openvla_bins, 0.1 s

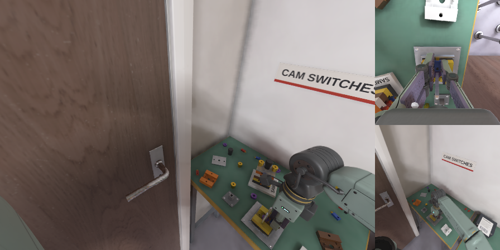R 268 289 455, 0 84 55, -77 35 -54, 12. Base. Camera 548, 0 -84 -55

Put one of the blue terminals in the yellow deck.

128 129 128 128 128 128 17 128 128 128
